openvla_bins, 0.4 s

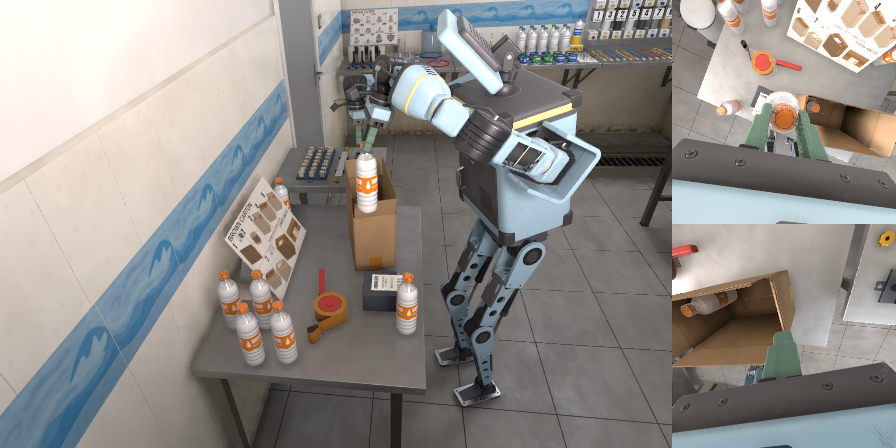R 87 -318 1656, 8 91 41, -10 -40 91, 0. L 84 -222 1208, -26 82 51, -8 -54 84, 31. Base. Camera 1044, -7 -83 -56

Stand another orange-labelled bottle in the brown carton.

128 128 128 128 128 128 1 127 84 191 128 128 128 52 128 128 128
